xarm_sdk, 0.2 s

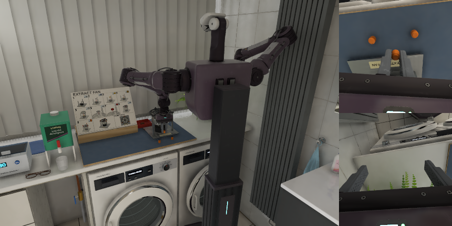R 366 -342 315, 0 0 -100, -9 100 0, 110. L 423 172 85, 1 0 -100, 1 100 0, 15. Base. Camera -956 533 739, 90 -26 -34, -28 -96 0
right.set_servo_cartesian([366.1, -342.1, 314.9, 179.8, -0.3, -174.6])
right.set_gripper_position(850)
left.set_servo_cartesian([423.4, 172.2, 85.3, 179.9, 0.4, 179.4])
left.set_gripper_position(114)
base.move(0.0, 0.0, 0.0)

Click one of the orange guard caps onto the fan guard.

right.set_servo_cartesian([365.8, -342.0, 315.1, 179.8, -0.3, -174.6])
left.set_servo_cartesian([431.4, 173.0, 137.7, 179.8, 0.2, 179.4])
left.set_gripper_position(0)
base.move(0.2, -0.1, 0.0)
